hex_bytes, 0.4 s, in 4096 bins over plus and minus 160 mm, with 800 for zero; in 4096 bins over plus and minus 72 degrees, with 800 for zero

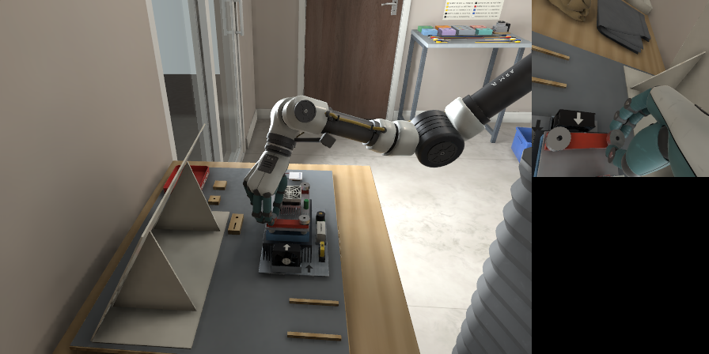R -1 514 681, 0 100 0, -55 0 -84, 15, tips 15 30 124, 24 61 125, 7 60 124, -10 43 56, -22 42 51. Base. Camera 1466, -1 52 85, 100 2 0

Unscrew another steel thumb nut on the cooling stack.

8048037FE8047F78CDD0F80874F82E80A86981A801855818800800800800800800800800800
